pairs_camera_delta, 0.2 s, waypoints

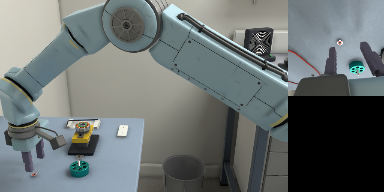R -270 164 797, 0 92 40, 19 -39 90, 46. Base. Camera 502, -1 -92 -40

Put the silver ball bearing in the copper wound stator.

position x=+0 y=+6 z=+4 grip=-28 | base forward=+0 left=+0 turn_left=+0.0
